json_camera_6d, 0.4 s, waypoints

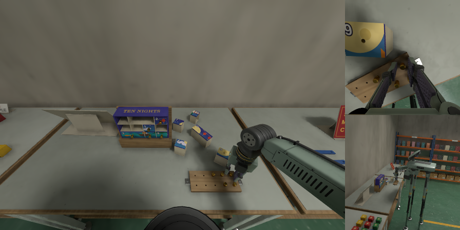R 263 258 510, 0 78 63, 87 31 -38, 26. Base. Head 11 39. Camera 559, 0 -78 -63
{"arm": {"position": [0.263, 0.258, 0.510], "rotation": [0.491, -0.549, 0.676, 0.871, 0.308, -0.382], "gripper": 0.026}, "base": [0.000, 0.000, 0.000], "head": [0.197, 0.679]}

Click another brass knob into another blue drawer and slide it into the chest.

{"arm": {"position": [0.263, 0.259, 0.511], "rotation": [0.491, -0.550, 0.675, 0.871, 0.308, -0.382], "gripper": 0.000}, "base": [0.000, 0.000, 0.000], "head": [0.196, 0.679]}
